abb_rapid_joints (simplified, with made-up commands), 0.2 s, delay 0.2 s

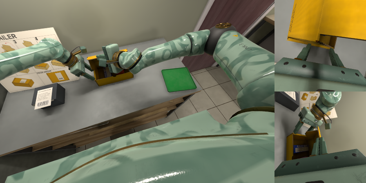R joints 86 29 -99 114 15 -51 24, 535 45 217, 69 64 -33, 43 0 90, 2. L joints 91 31 -104 72 128 -67 -38, 572 135 80, 0 -39 -92, -100 -1 0, 62. Torso joints 309. Base. Camera 137 -19 546, 45 -14 -88, -30 -96 0
T_ROB_R: MoveAbsJ [85.6,29.3,-99.4,113.8,15.1,-50.6,23.6], v10, fine, tool0;
T_ROB_R: g_MoveTo 1.8;
T_ROB_L: MoveAbsJ [90.7,30.7,-103.9,71.8,127.6,-66.7,-38.0], v10, fine, tool0;
T_ROB_L: g_MoveTo 61.6;
Set_torso [309.5];
Set_base [0.0,0.0,0.0];

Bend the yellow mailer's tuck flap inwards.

T_ROB_R: MoveAbsJ [73.5,28.9,-96.9,111.0,-13.6,-52.1,25.7], v300, fine, tool0;
T_ROB_R: g_MoveTo 0.0;
T_ROB_L: MoveAbsJ [90.1,30.0,-104.5,71.1,126.9,-66.6,-38.1], v40, fine, tool0;
Set_torso [308.6];
Set_base [0.0,0.1,0.0];
